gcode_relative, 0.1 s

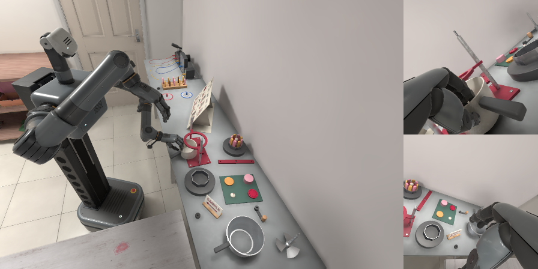R 518 -122 525, 0 0 -100, 100 0 0, 96, tips 17 -13 122, 29 106 123, 6 107 125, -18 107 121. L 559 120 68, 53 8 -84, -83 -16 -54, 10, tips 17 -34 123, 25 -63 124, 6 -59 124, -14 -63 119. Base. Camera 788 -728 1023, -8 73 -68, 98 18 8

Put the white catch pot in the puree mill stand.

T2 G91 G1 X0.0 Y0.0 Z0.0 A0.0 B0.0 C0.0 S17.7
T2 M100 (ring) -0.1 -2.1 0.4
